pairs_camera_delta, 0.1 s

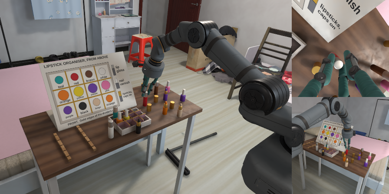R -5 -26 1148, -24 70 67, -56 -67 50, 25. Base. Camera 1375, 6 -87 -48

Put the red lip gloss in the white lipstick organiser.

position x=-1 y=-5 z=-3 grip=-8 | base forward=+0 left=+0 turn_left=+0.0
